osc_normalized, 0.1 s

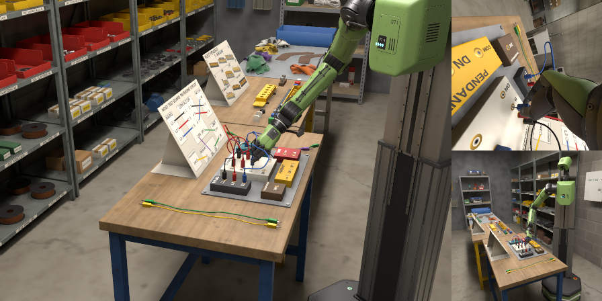R 311 -387 876, 39 -45 -81, 80 60 5, 2, tips 14 35 125, 16 57 126, 7 45 62, -10 44 55. Base. Camera 1401 1018 1676, -52 -76 -40, -83 56 1

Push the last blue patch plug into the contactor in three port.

[0.000, 0.001, -0.005, 0.000, -0.002, -0.006, 1.00, 0.000, 0.000, 0.000, 0.000, 0.000, 0.000, 0.000, 0.000, 0.000, 0.000, 0.000, 0.000, 0.000, 0.000, 0.000]
